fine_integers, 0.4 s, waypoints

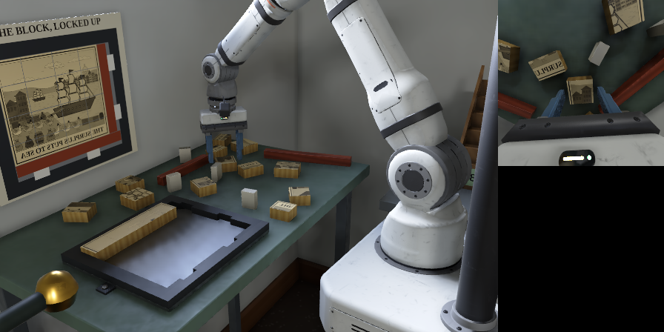R 584 -45 33, 0 0 -100, 63 78 0, 62. Base. Camera -201 803 461, 60 -71 -37, -78 -63 -4
58362,-4506,3299,10470,29609,19,6199,0,0,0

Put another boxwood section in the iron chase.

58397,-4515,2872,10474,29597,28,3798,-8,0,0
